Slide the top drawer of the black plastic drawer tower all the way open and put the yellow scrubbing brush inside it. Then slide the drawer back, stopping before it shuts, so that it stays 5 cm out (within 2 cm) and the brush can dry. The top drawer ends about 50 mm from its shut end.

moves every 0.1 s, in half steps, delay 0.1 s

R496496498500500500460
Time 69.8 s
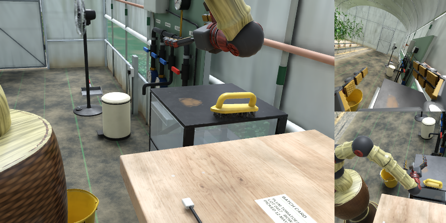C522 R515533496457507590583464543132e475452415

R492504500493500498460
R483518502482498492460
R474528504474498489500
R468534507468498485460
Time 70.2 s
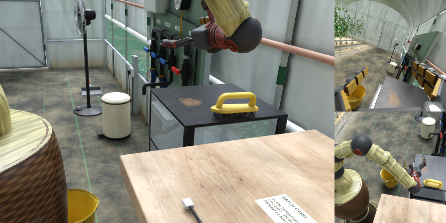C522 R512537497456519588581466548122e471449416

R468538507465498485460
R470538505464500484460
R471538507464502484460
R470538505464502484460
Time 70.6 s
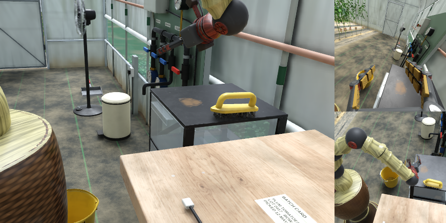C522 R507544498459542581578470555092e465444417

R470538505466504482460
R471536504467506481500
R471536504467508481500
R471538504466508480500
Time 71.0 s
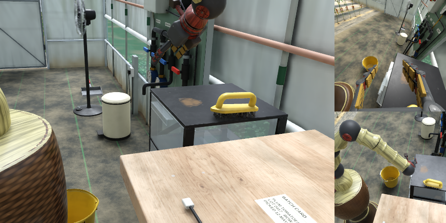C522 R500555500470568567577475559070e452436420

R471538507469510477500
R471538507472512477500
R471536504474514477500
R474536504477516475500
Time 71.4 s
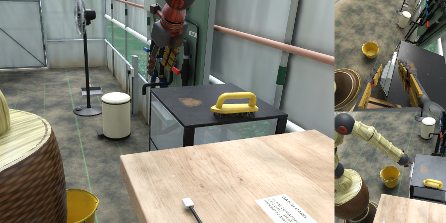C522 R495563502488584553578475557052e441432423

R473538506480516472500
R473538506483518469500
R474536507488518468500
R475536508490518468500
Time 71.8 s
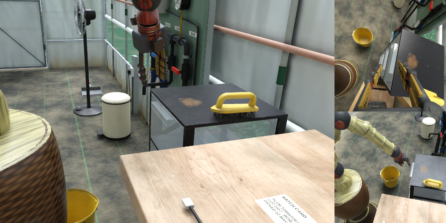C522 R491571503510590543579467551052e434430426

R477538507495518467500
R478538509499518466500
R478538506502518466500
R478536506505516466500
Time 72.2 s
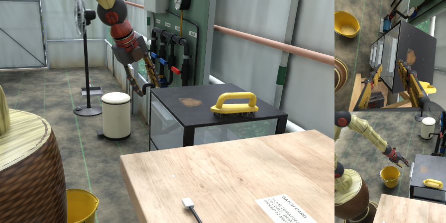C522 R486580506537585537575449542052e428432432

R480538507505514466500
R481538509506514465500
R484540509509514465500
R484538512510512467500
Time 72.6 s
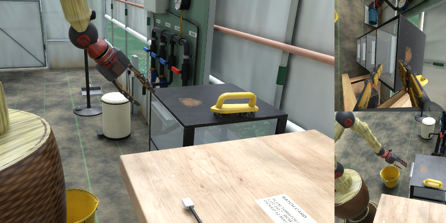C522 R481589509564569535562427530052e421446446

R485538510510510467500
R485538510512510465500
R489538512513510464500
R492538515513508464500
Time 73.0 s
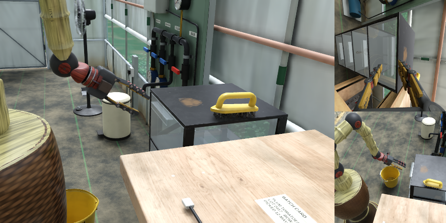C522 R478597511579551534546414520052e417459459

R499538517513506464500
R505536517515506465500
R512528516513504470500
R517518517511502474500
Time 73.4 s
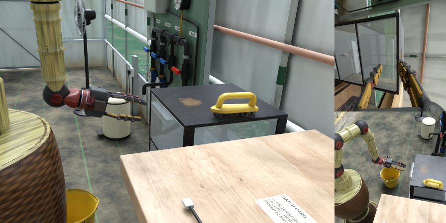C522 R478605516591525533523403509052e412482474

R515510508508502482500
R507502502
hold
hold
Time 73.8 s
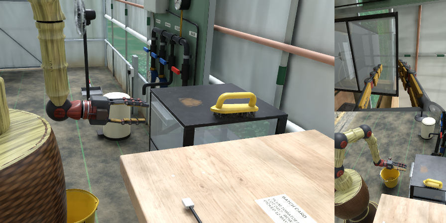C522 R480608518594514533513401504052e413495480

hold
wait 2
R503496497
hold
R502496496
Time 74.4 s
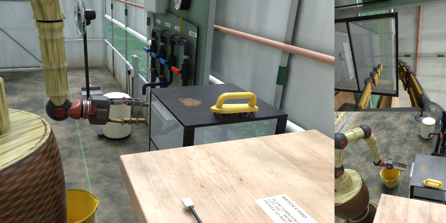C522 R480608518593514533513401505052e413495480

hold
hold
R514498501
R528498504
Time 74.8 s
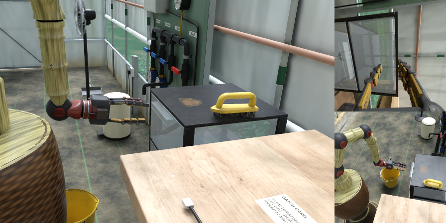C522 R480608518593514533513401505052e413495479

R542500508
R548500508
R545500508
R536500508
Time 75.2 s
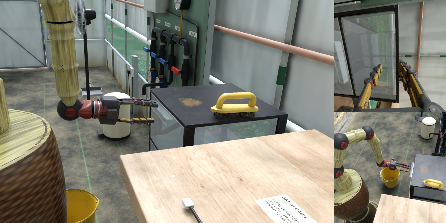C522 R489608520594514533513401504052e419496479

R527500503
R520498501
hold
R503498500
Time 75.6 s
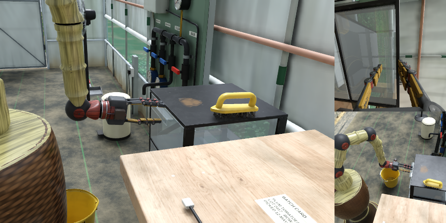C522 R495609521594514533513401505052e424496479

hold
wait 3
R500496497
R499496496
hold
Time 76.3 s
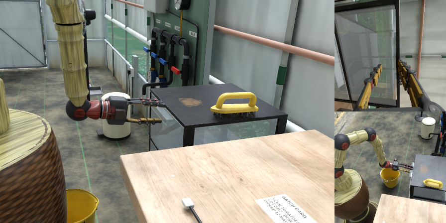C522 R495609521593514533513401505052e424497479

hold
R501496499
hold
R501496499500500500460
R500496497500500500460
R502496496500500500460
hold
R500498497
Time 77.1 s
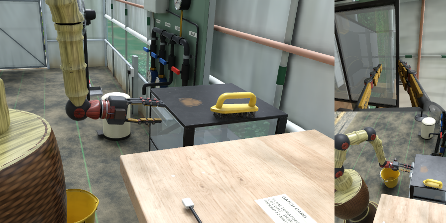C522 R495608521593514533513401505050e424496479

R500498497500500500460
R500498497500500500460
R501496499500500500464
hold
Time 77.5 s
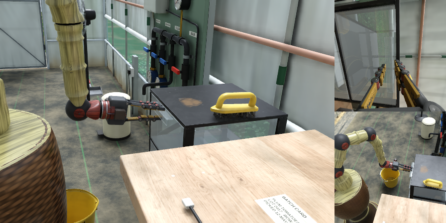C522 R495609521593514533513401505026e424496479

hold
hold
hold
R495494497
R485494492
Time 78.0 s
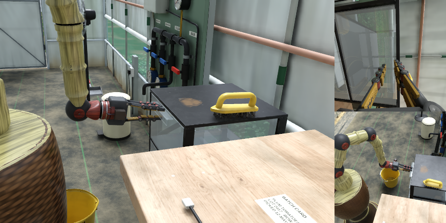C522 R495609521593514533513401504025e424497479

R467494487
R449494479
R431494473
R420494470
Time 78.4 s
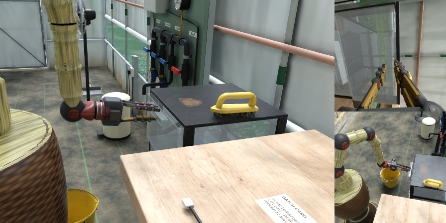C522 R489609519594513533513401504025e419496479

R411494467
R406492463
R404492462
R404492462
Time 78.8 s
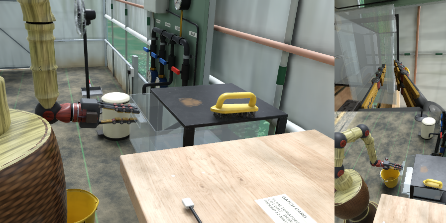C522 R467609512594513532513401504025e399496479

R407492462
R411492464
R417492467
R424492469
